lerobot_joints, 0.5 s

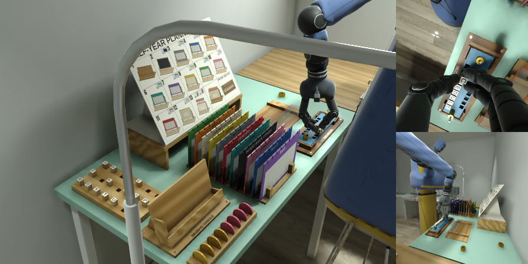R joints 97 64 -127 131 -72 -13 129, 447 -409 74, -13 -9 -99, 90 41 -16, 5, tips 0 -15 176, 15 11 177, -15 14 178. Torso joints 822. Base. Camera -74 765 856, 56 -61 -56, -74 -67 0
{"j1.pos": 96.6, "j2.pos": 64.1, "j3.pos": -126.5, "j4.pos": 130.5, "j5.pos": -72.4, "j6.pos": -12.8, "j7.pos": 129.1, "grip.pos": 4, "thumb_x.pos": 0.0, "thumb_y.pos": -15.1, "thumb_z.pos": 175.7, "index_x.pos": 15.2, "index_y.pos": 11.5, "index_z.pos": 177.2, "middle_x.pos": -15.2, "middle_y.pos": 14.2, "middle_z.pos": 177.7, "t1.pos": 821.8, "forward.pos": 0.0, "left.pos": 0.0, "turn_left.pos": 0.0}

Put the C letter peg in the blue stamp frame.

{"j1.pos": 95.9, "j2.pos": 64.0, "j3.pos": -126.5, "j4.pos": 130.4, "j5.pos": -72.0, "j6.pos": -13.7, "j7.pos": 129.5, "grip.pos": 0, "thumb_x.pos": 0.0, "thumb_y.pos": -12.9, "thumb_z.pos": 175.4, "index_x.pos": 15.2, "index_y.pos": 10.4, "index_z.pos": 176.9, "middle_x.pos": -15.2, "middle_y.pos": 9.7, "middle_z.pos": 175.9, "t1.pos": 821.8, "forward.pos": 0.0, "left.pos": 0.0, "turn_left.pos": 0.0}
